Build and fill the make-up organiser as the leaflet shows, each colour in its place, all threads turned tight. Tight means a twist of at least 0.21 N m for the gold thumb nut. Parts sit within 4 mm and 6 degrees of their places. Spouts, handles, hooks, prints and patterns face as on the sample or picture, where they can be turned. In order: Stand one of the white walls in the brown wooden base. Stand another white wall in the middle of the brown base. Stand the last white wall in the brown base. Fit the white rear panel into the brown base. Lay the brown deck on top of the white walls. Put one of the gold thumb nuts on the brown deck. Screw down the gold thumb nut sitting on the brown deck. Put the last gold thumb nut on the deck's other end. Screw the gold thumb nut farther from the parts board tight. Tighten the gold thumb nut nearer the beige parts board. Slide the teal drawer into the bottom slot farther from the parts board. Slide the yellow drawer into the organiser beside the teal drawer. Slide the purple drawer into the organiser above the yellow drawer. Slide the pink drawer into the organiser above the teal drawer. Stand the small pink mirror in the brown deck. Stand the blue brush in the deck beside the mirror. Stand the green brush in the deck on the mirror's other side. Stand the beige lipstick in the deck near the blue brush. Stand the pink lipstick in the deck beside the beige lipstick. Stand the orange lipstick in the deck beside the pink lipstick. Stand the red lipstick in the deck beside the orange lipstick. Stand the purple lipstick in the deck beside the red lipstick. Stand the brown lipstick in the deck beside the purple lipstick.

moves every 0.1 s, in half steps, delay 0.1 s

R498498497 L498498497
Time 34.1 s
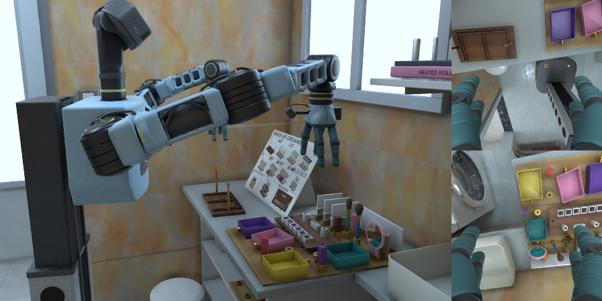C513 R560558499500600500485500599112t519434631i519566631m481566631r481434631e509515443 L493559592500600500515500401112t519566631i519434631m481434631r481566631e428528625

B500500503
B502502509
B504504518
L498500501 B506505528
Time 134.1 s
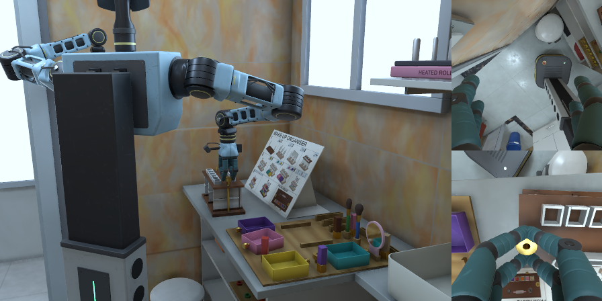C513 R502603609500600500476500597000t520498630i519504630m481503630r481497631e548529551 L376528647500600500594500465112t519566631i519434631m481434631r481566631e316498606

R501496497503624501500i500488494m500488493r500512493
R501496497502630499500t499510495i500484492m500484491r500516491
R501496497500634500500t499511494i500483490m500482490r500518490
R501496497500634500500m500483490r500517490
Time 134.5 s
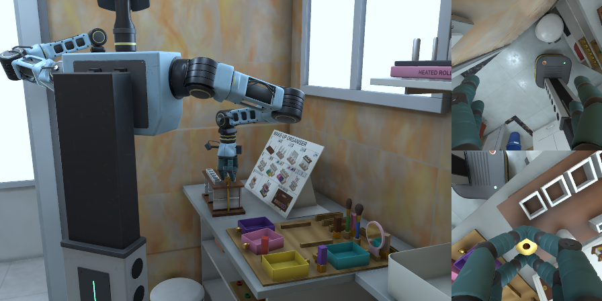C513 R502603609500600500540500591000t520497630i519504630m481503630r481497630e547531550 L376528647500600500594500465112t519566631i519434631m481434631r481566631e316498606

R499496498501634502500t499510495i500484491m500483491r500516491
R499496498500634500500
R499498498500634500500
R499498498500634500500m500484491
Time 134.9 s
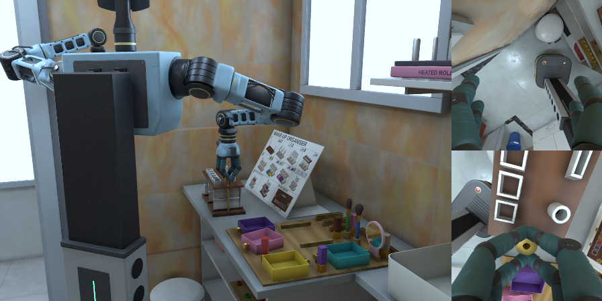C513 R502603609500600500593500536000t520497630i519504630m481503631r481497630e547533548 L376528647500600500594500465112t519566631i519434631m481434631r481566631e316498606

R499496498502634499500i500485492m500485491r500515491
R499498498502634499500
R499498498500634500500r500515492
R501498497500634500500t499514493i500480488m500479487r500520488e497510495
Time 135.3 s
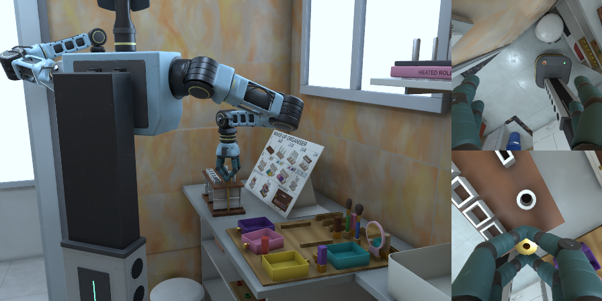C513 R502603609500600500591500459000t520497630i519504630m481503631r481498630e546536547 L376528647500600500594500465112t519566631i519434631m481434631r481566631e316498606

R501496497500634500500
R501496497500634500500
R499498498500634500500t499509496i500487493m500486493r500513493
R499498498500634500500t499514493i500480488m500479488r500520488
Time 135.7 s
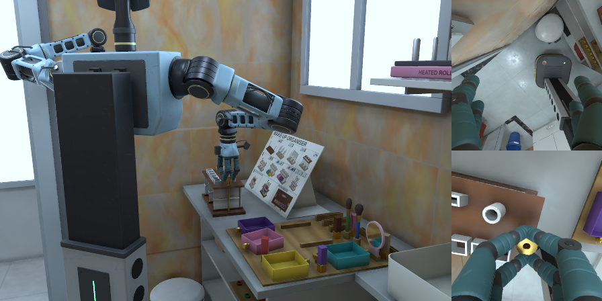C513 R502603609500600500535500406000t520497631i519504630m481503631r481498630e545538546 L376528647500600500594500465112t519566631i519434631m481434631r481566631e316498606

R499498498500634500500
R499498498500634500500t499514492m500479487
R499498498500634500500i500479488
R501498497500634500500
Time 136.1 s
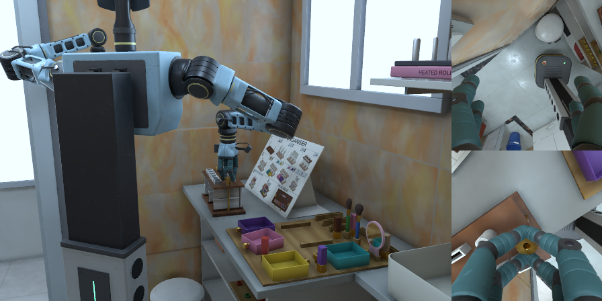C513 R502603609500600500458500409000t520498631i519504630m481504631r481498630e544541545 L376528647500600500594500465112t519566631i519434631m481434631r481566631e316498606

R501498497500634500500
R501498497500634500500t499506497i500490495m500490495r500509495
R501498497500634500500r500510495
R499498498501634502500m500489495e491518494
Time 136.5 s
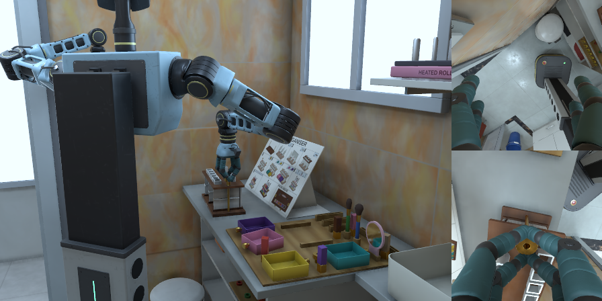C513 R502603609500600500406500466000t520498630i519504631m481503631r481498630e542545544 L376528647500600500594500465112t519566631i519434631m481434631r481566631e316498606

R501498497500634500500i500489495
R499498498500624500500m500489494
R499498498500586500500i500490495
R499498498500546500500m500490495
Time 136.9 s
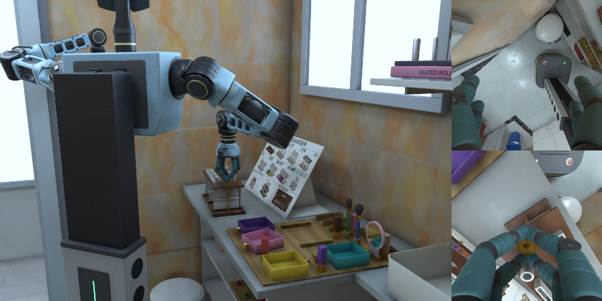C513 R502603609500600500409500541000t520497631i519504631m481503631r481497630e540548543 L376528647500600500594500465112t519566631i519434631m481434631r481566631e316498606

Rm500489495
Ri500490495
hold
Rm500490495r500510495
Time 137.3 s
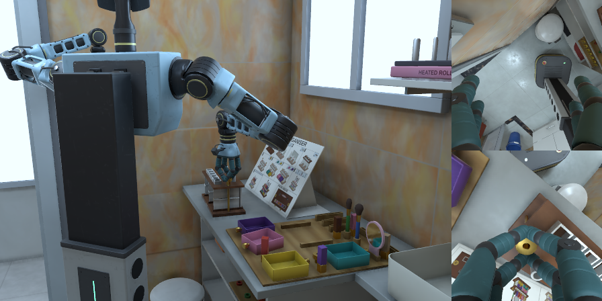C513 R502603609500600500419500559000t520497631i519504631m481503631r481497631e539550542 L376528647500600500594500465112t519566631i519434631m481434631r481566631e316498606

R501498497500496500500t499504498i500493496m500492496r500507496
R501498497500490500500t499497499i500501498m500501498r500499498
R501498497502460499500t499490500i500509500m500509500r500490500
R501498497502420499500t499488501i500511501m500512501r500488501
R500496496500386500500t499489501i500511501m500513501r500488501
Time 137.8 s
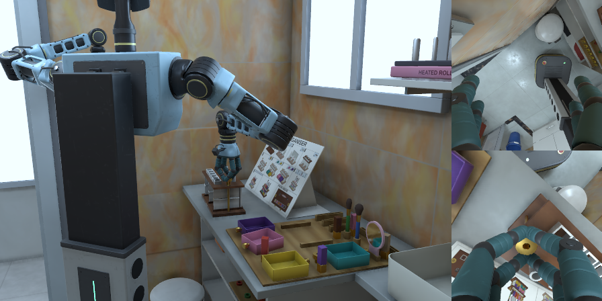C513 R502603609500600500415500553000t520494630i519506630m481505630r481495630e540549542 L376528647500600500594500465112t519566631i519434631m481434631r481566631e316498606

R501498497500368500500i500508501m500508501
R501500497500362500500t500499500i500503500m500503500r500497500
R502500499500362500500t500501500r500501500
R501500497500362500500i500499500m500499500r500501500
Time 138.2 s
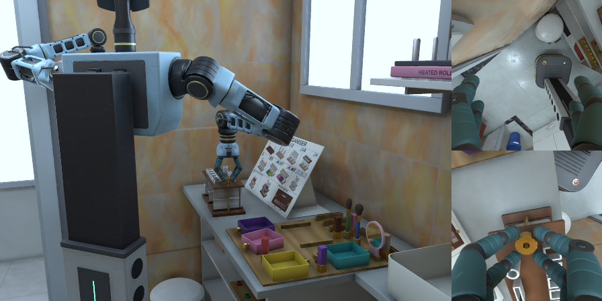C513 R502603609500600501401500484017t519484631i519516631m481516631r481484631e542545544 L376528647500600500594500465112t519566631i519434631m481434631r481566631e316498606

R499498498500362500500
R501498497500362500500
R501498497500362500500
R501500497502360499500
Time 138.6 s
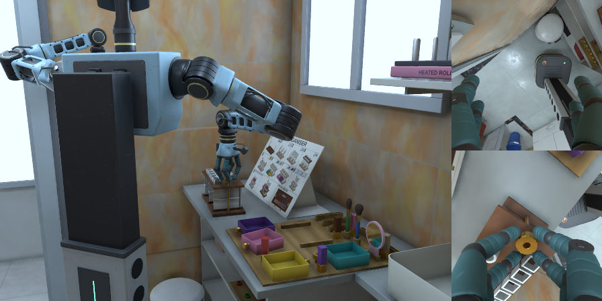C513 R502603609500600500444500417015t519485631i519516631m481515631r481485631e544542545 L376528647500600500594500465112t519566631i519434631m481434631r481566631e316498606

R501500497500360500500
R499498498500360500500
R501498497500362500500
R501500497502362499500
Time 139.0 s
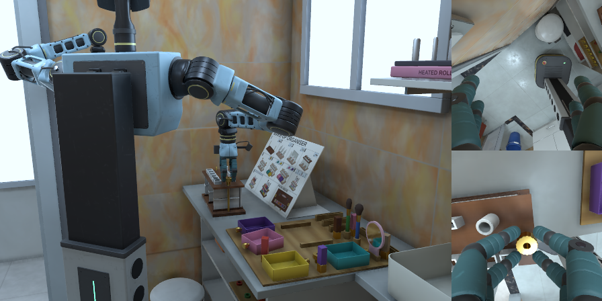C513 R502603609500600500522500403014t519485631i519515631m481515631r481485631e545539546 L376528647500600500594500465112t519566631i519434631m481434631r481566631e316498606

R501500497502362499500
R501498497500362500500
R501498497500362500500e506478510
R501498497500362500500
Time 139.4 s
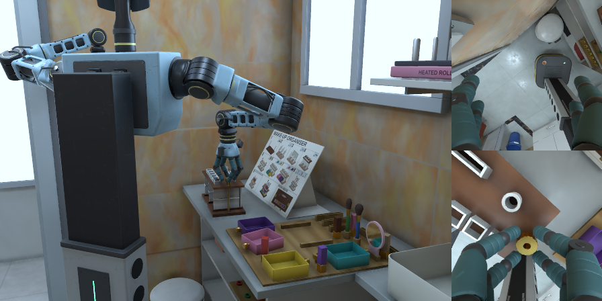C513 R502603609500600500586500449014t519485631i519515631m481515631r481485631e546536547 L376528647500600500594500465112t519566631i519434631m481434631r481566631e316498606

R499500498500362500500
R499500498500360500500
R500500500500360500500
R502498499500362500500
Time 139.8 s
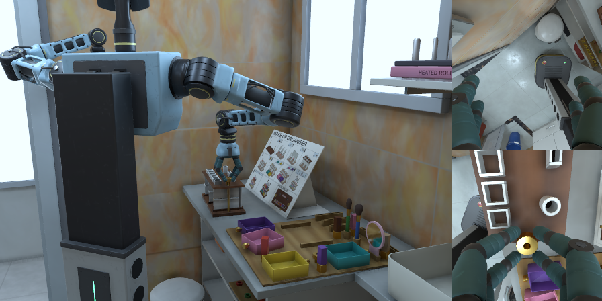C513 R502603609500600500596500528014t519485631i519515631m481515631r481485631e547533549 L376528647500600500594500465112t519566631i519434631m481434631r481566631e316498606

R501498497500362500500
R501498497500390500500
R501500497500434500500
R501500497500472500500
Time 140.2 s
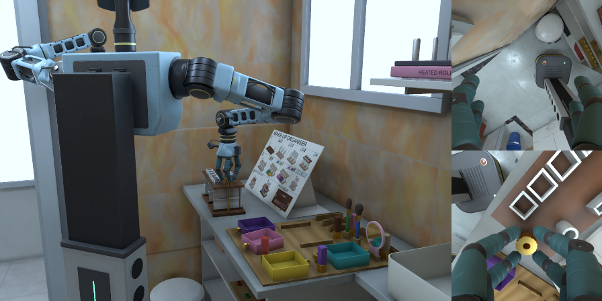C513 R502603609500600500548500588014t519485631i519515631m481515631r481485631e547531550 L376528647500600500594500465112t519566631i519434631m481434631r481566631e316498606

hold
hold
hold
R501498497500504500500t500505500i500495500m500495500r500505500
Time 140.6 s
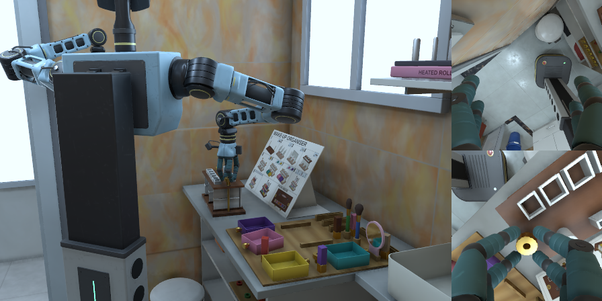C513 R502603609500600500537500593014t519485631i519515631m481515631r481485631e547531550 L376528647500600500594500465112t519566631i519434631m481434631r481566631e316498606

R501498497500510500500
R501498497500520500500t500505500i500495500m500495500r500505500
R499498498500532500500t500505500i500495500m500495500r500505500
R499498498500566500500t500505500i500495500m500495500r500505500
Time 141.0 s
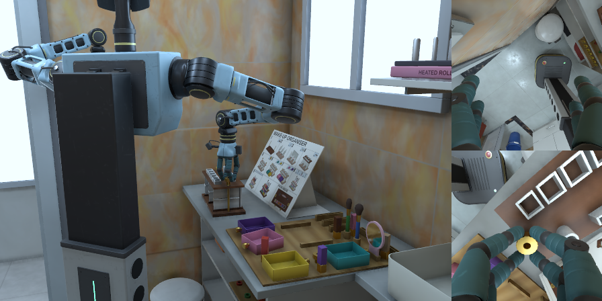C513 R502603609500600500543500590005t519490631i519511631m481511631r481489631e547531550 L376528647500600500594500465112t519566631i519434631m481434631r481566631e316498606

R499498498501600502500t500505500i500495500m500494500r500505500
R501500497501624502500t500501499i500498499m500498499r500501499
R501500497500632500500t500507497i500490496m500489495r500510496
R501500497500636500500t500513494i500482491m500480490r500518491
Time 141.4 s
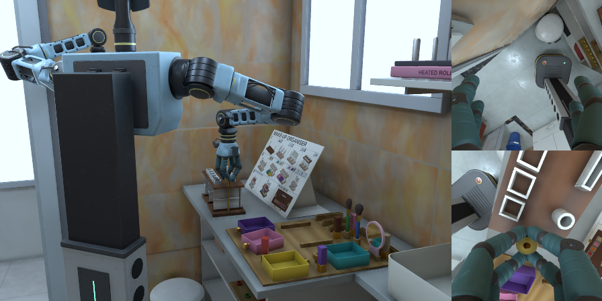C513 R502603609499600500585500552000t519493631i519507631m481508632r481493631e547532549 L376528647500600500594500465112t519566631i519434631m481434631r481566631e316498606

R499500498500636500500t500516492i500478488m500477487r500522488
R499500498500636500500m500477487
R499498498500636500500e496510498
R501498497500638500500
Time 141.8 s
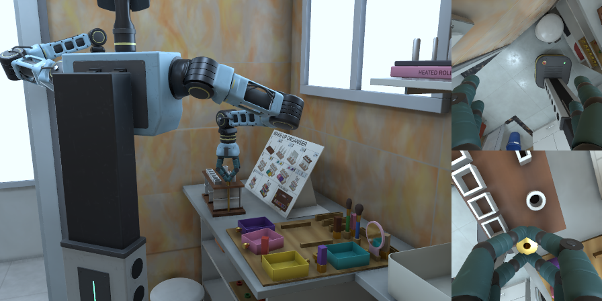C513 R502603609500600500597500475000t519495630i519506631m481506631r481495630e546535548 L376528647500600500594500465112t519566631i519434631m481434631r481566631e316498606

R501498497500638500500
R499498498500638500500
R499500498500636500500i500479488
R501500497500636500500
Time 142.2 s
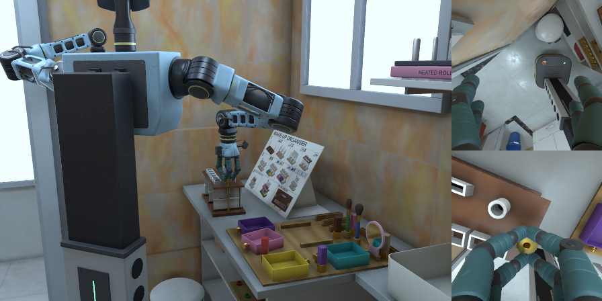C513 R502603609500600500549500413000t519495630i519506631m481505631r481497629e546537547 L376528647500600500594500465112t519566631i519434631m481434631r481566631e316498606

R501500497500636500500
R501498497500638500500
R501498497500638500500
R501500497500638500500
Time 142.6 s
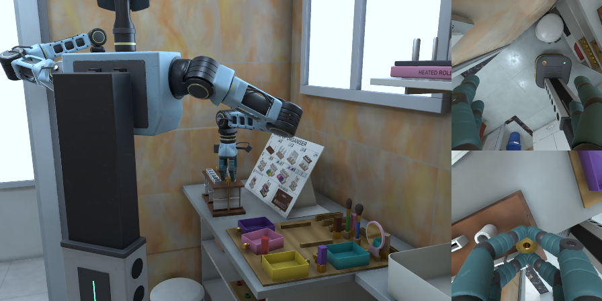C513 R502603609500600500471500404000t519495630i519506631m481504631r481498629e544540545 L376528647500600500594500465112t519566631i519434631m481434631r481566631e316498606

R501500497500636500500
R501498497500636500500
R501498497500636500500
R501500497500638500500e491516496
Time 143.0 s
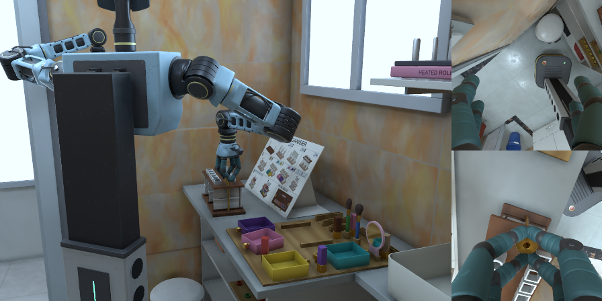C513 R502603609500600500411500454000t519495630i519506631m481504631r481498629e543544544 L376528647500600500594500465112t519566631i519434631m481434631r481566631e316498606

R501500497501638502500
R501500497501638502500
R501500497501630502500
R499500498500592500500
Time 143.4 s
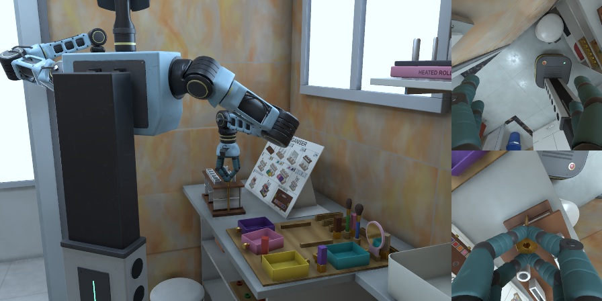C513 R502603609500600500406500533000t519495630i519506631m481504631r481498629e541547543 L376528647500600500594500465112t519566631i519434631m481434631r481566631e316498606

hold
R498498497500516500500t499512494i500482490m500482490r500515492
Rt499513493i500480488m500481488r500517490
Rt499510495i500485492m500486492r500512494
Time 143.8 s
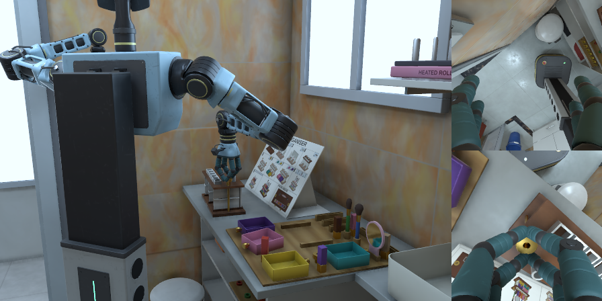C513 R502603609500600500420500560000t519495630i519506631m481504631r481498629e539549542 L376528647500600500594500465112t519566631i519434631m481434631r481566631e316498606

Rt499511495i500483491m500484491r500514493
R499498498500496500500t499510495i500485492m500486492r500511493
R501498497500492500500t499502498i500494497m500496497r500502498
R499500498500464500500t500493500i500505500m500507500r500491501
R500498496500424500500t500491501i500509501m500511501r500488502
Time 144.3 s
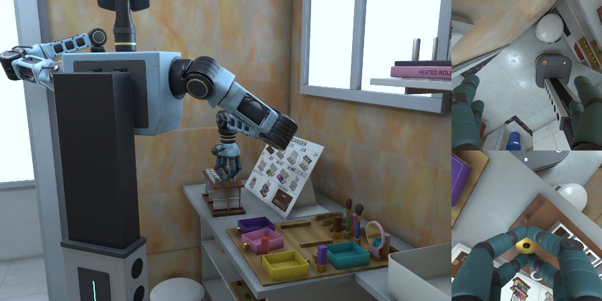C513 R502603609500600500418500557000t519494630i519506631m481504630r481497629e540549542 L376528647500600500594500465112t519566631i519434631m481434631r481566631e316498606

R500498496500388500500t500491501i500509501m500513502r500487502
R501498497500370500500i500508500m500511501r500489501
R502500499502364499500t500498500i500503500m500505500r500496500
R502500499502362499500m500501500r500501500
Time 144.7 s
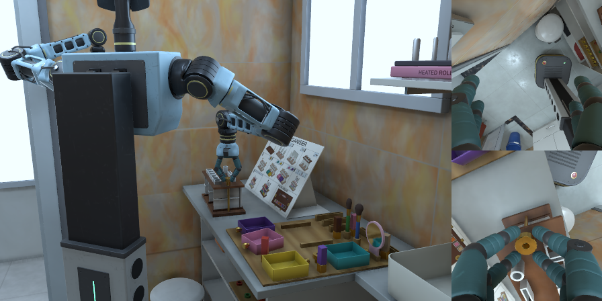C513 R502603609500600500400500498015t519484631i519515631m481517631r481483631e541546543 L376528647500600500594500465112t519566631i519434631m481434631r481566631e316498606

R501500497500362500500m500498500r500502500
R499498498500362500500
R501498497500362500500
R501498497500362500500
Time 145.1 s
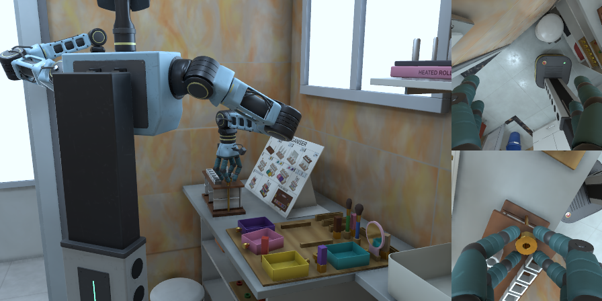C513 R502603609500600500433500426015t519484631i519516631m481516631r481485631e543543545 L376528647500600500594500465112t519566631i519434631m481434631r481566631e316498606

R501500497500360500500
R501500497500360500500
R499498498502360499500
R501498497502362499500
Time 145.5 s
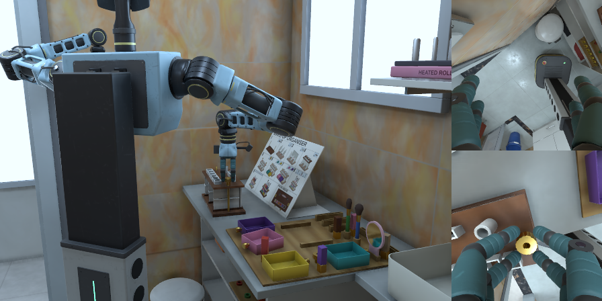C513 R502603609500600500508500400015t519484631i519516631m481515631r481485631e544540546 L376528647500600500594500465112t519566631i519434631m481434631r481566631e316498606

R501498497502362499500
R501500497500362500500
R501500497500362500500
R501500497500362500500
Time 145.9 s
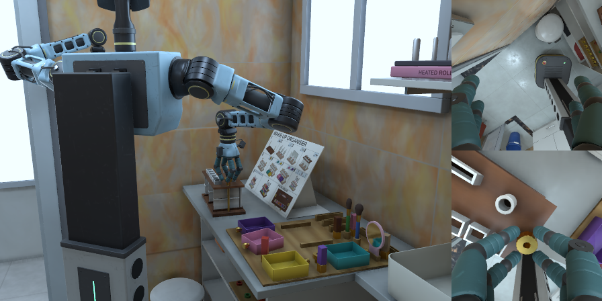C513 R502603609500600500578500438015t519484631i519515631m481515631r481485631e546537547 L376528647500600500594500465112t519566631i519434631m481434631r481566631e316498606

R502498499500362500500
R499498498500362500500
R499498498500360500500
R501500497500360500500e505480511
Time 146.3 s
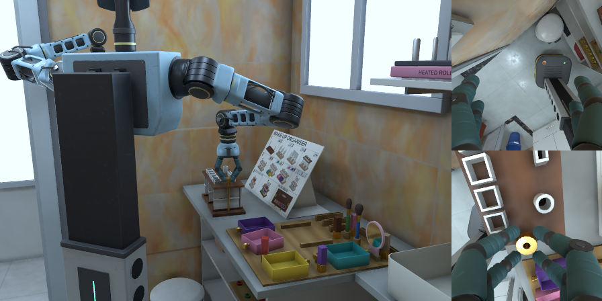C513 R502603609500600500599500514015t519484631i519515631m481515631r481485631e546534548 L376528647500600500594500465112t519566631i519434631m481434631r481566631e316498606

R502500499500362500500
R502500499500362500500
R501498497500386500500
R501498497500428500500
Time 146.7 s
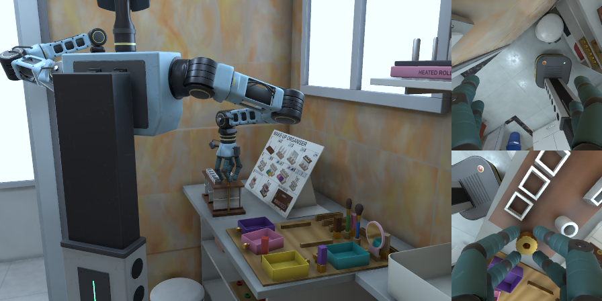C513 R502603609500600500558500582015t519484631i519515631m481515631r481485631e547531550 L376528647500600500594500465112t519566631i519434631m481434631r481566631e316498606

hold
hold
hold
R499500498
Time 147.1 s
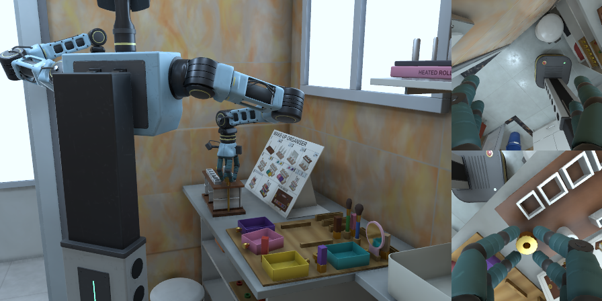C513 R502603609500600500538500592015t519484631i519515631m481515631r481485631e547530550 L376528647500600500594500465112t519566631i519434631m481434631r481566631e316498606

Rt500505500i500495500m500495500r500505500
R499500498500504500500
R499500498500510500500t500505500i500495500m500495500r500505500
R499500498500518500500t500505500i500495500m500495500r500505500
R501500497500532500500t500505500i500495500m500495500r500505500
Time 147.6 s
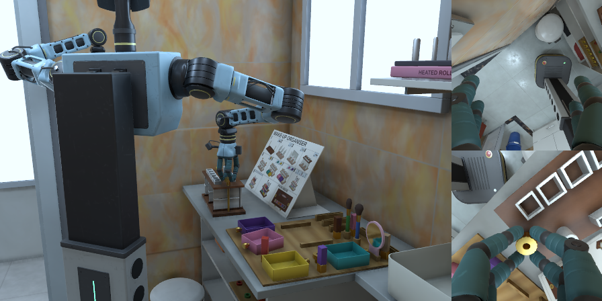C513 R502603609500600500542500591005t519490631i519511631m481511631r481489631e547531550 L376528647500600500594500465112t519566631i519434631m481434631r481566631e316498606

R501498497501566502500t500505500i500495500m500494500r500505500
R501498497501600502500t500501499i500498499m500497499r500502499
R499498498500624500500t500507497i500490496m500490496r500509496
R499500498500632500500t500512494i500482491m500482490r500517491
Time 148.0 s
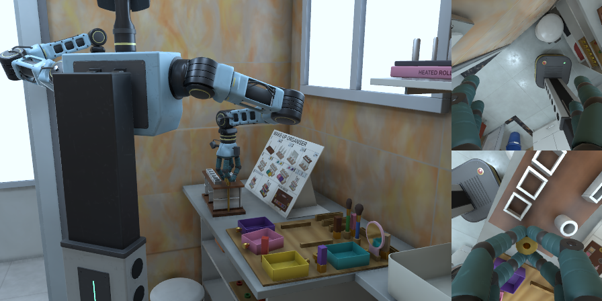C513 R502603609500600500575500567000t519493631i519507631m481508632r481493631e547532549 L376528647500600500594500465112t519566631i519434631m481434631r481566631e316498606

R499500498500636500500t500516492i500477487m500477487r500522488
R498498497500636500500
R499498498500636500500
R499498498500636500500
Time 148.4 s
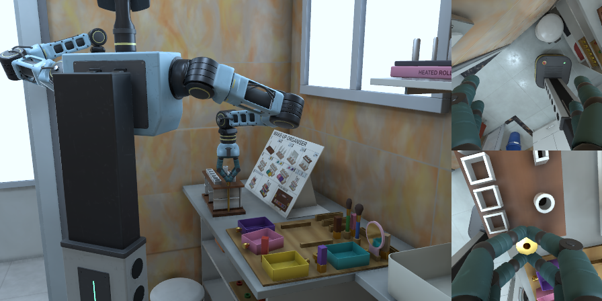C513 R502603609500600500600500494000t519495631i519505631m481506631r481495630e546534548 L376528647500600500594500465112t519566631i519434631m481434631r481566631e316498606

R499498498500636500500
R499500498500636500500
R499498498500636500500
R499498498500636500500e495510496
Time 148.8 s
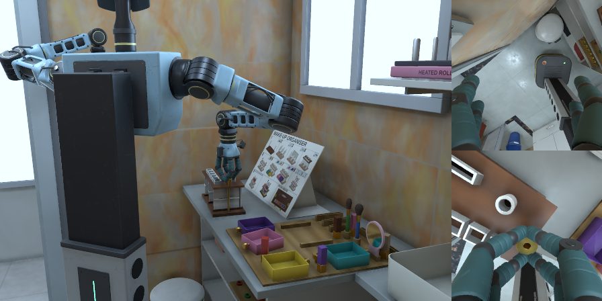C513 R502603609499600500565500424000t519495630i519505631m481506631r481496630e546537547 L376528647500600500594500465112t519566631i519434631m481434631r481566631e316498606

R499498498500636500500
R499500498500638500500
R499500498500638500500
R499498498500636500500
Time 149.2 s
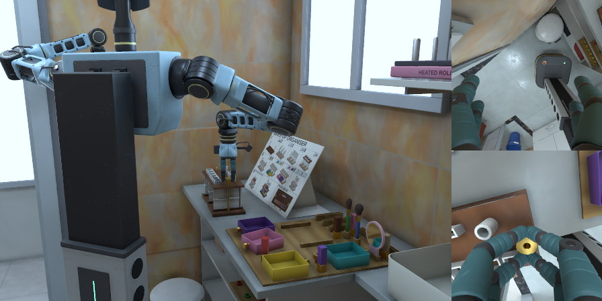C513 R502603609500600500490500400000t519495630i519505631m481506631r481496630e545539546 L376528647500600500594500465112t519566631i519434631m481434631r481566631e316498606

R499498498500636500500
R499498498500636500500
R499500498500636500500
R499500498500636500500
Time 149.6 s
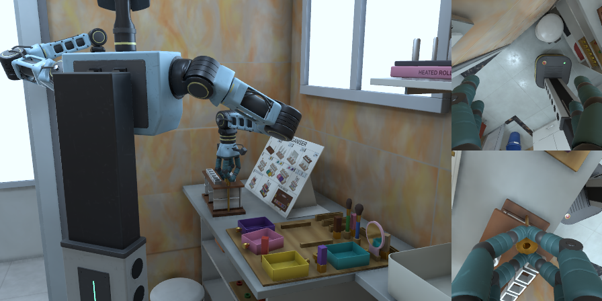C513 R502603609500600500422500438000t519495631i519505631m481505631r481496630e543543545 L376528647500600500594500465112t519566631i519434631m481434631r481566631e316498606

R499500498500636500500
R499498498500636500500
R501498497501636502500
R501498497501630502500e489518493
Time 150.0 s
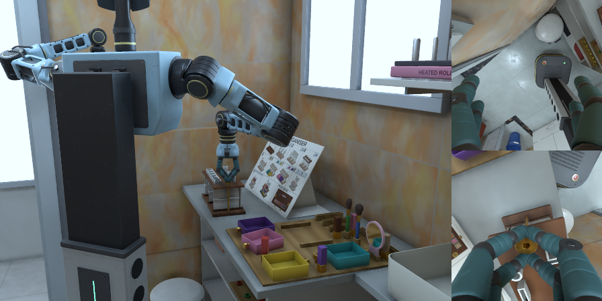C513 R502604609500600500401500513000t520495631i519505631m481504630r481498629e541547543 L376528647500600500594500465112t519566631i519434631m481434631r481566631e316498606

R498500497501592502500
R498500497500550500500
hold
hold
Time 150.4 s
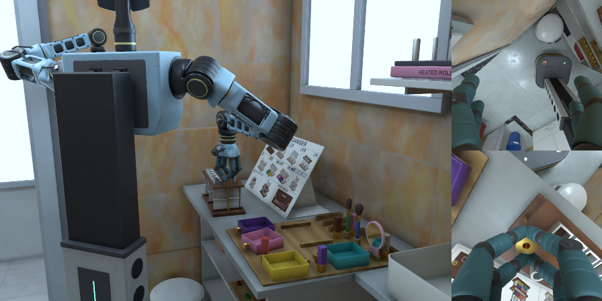C513 R502604609500600501420500559000t520495631i519505631m481504630r481498629e539549542 L376528647500600500594500465112t519566631i519434631m481434631r481566631e316498606

hold
hold
R498498497500492500500t499507497i500489495m500491495r500508496
R498498497500480500500t500499500i500501500m500501500r500498501
R498498497500442500500t499491500i500509500m500511500r500488501
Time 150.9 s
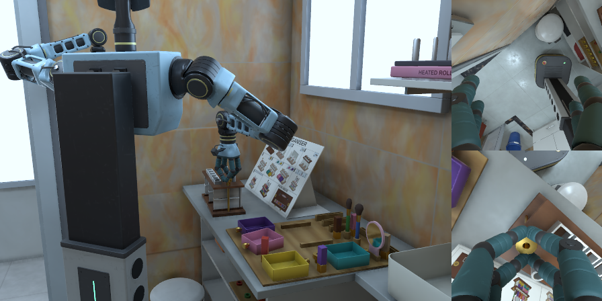C513 R502604609500600500419500559000t519494631i519506631m481504630r481498629e539549542 L376528647500600500594500465112t519566631i519434631m481434631r481566631e316498606

R500498496500404500500t499491500i500509500m500514501r500485501
R500500496500376500500t499492500i500508500m500514501r500485501
R501500497500364500500m500506501r500491501
R502500499500362500500t500499500m500501500r500499500
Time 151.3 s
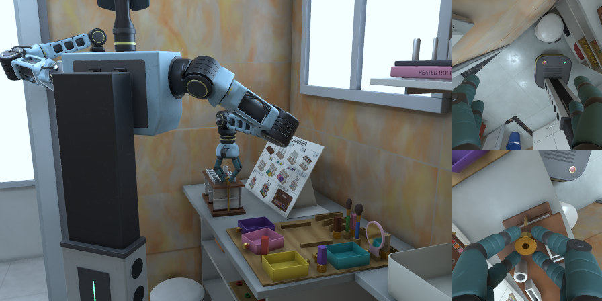C513 R501603609500600500400500508013t519485631i519514631m481517631r481483631e541547543 L376528647500600500594500465112t519566631i519434631m481434631r481566631e316498606

R502500499502362499500m500498500r500503500
R502498499502362499500
R501498497502362499500
R501498497500362500500
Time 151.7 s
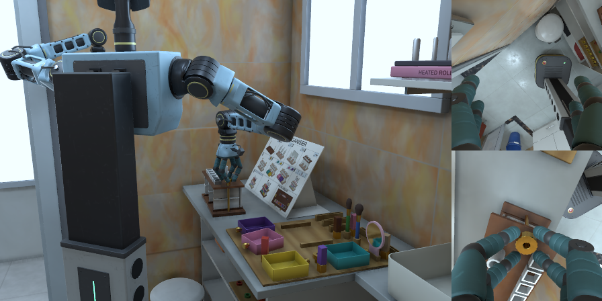C513 R502604609500600501426500433015t519485631i519515631m481516631r481484631e543543544 L376528647500600500594500465112t519566631i519434631m481434631r481566631e316498606

R501500497500362500500
R501500497500360500500
R499500498500360500500
R499498498500360500500
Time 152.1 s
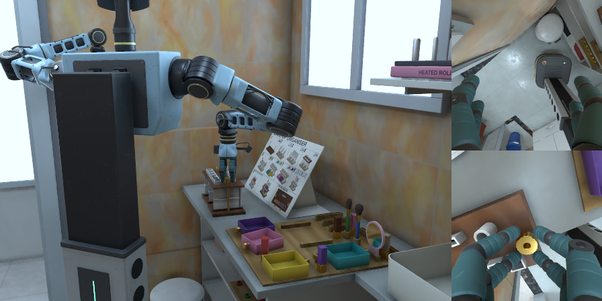C513 R502604609500600500498500400015t519485631i519516631m481515631r481485631e544540546 L376528647500600500594500465112t519566631i519434631m481434631r481566631e316498606

R501498497502362499500
R501498497502362499500
R501498497502362499500
R501500497500362500500
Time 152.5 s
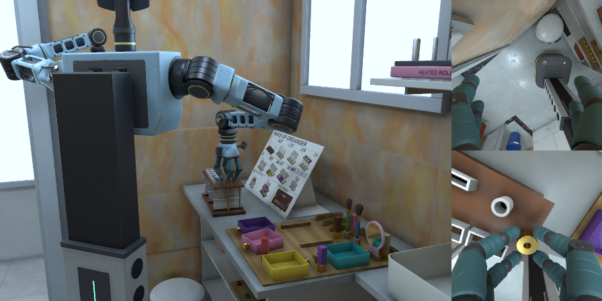C513 R502604609500600500572500430015t519485631i519516631m481515631r481485631e545537547 L376528647500600500594500465112t519566631i519434631m481434631r481566631e316498606

R501500497500362500500
R502500499500362500500
R501498497500360500500
R499498498500360500500e505480511
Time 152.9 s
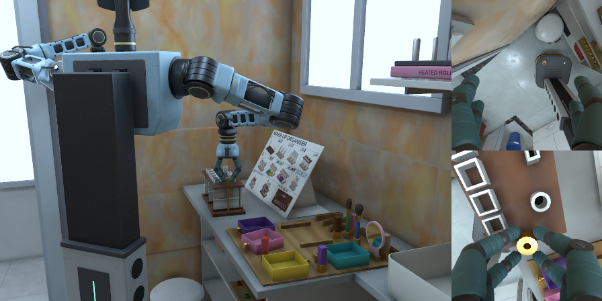C513 R502604609500600500600500504015t519485631i519516631m481515631r481485631e546535548 L376528647500600500594500465112t519566631i519434631m481434631r481566631e316498606

R499498498500362500500
R501500497500362500500
R501500497500370500500
R501500497500406500500
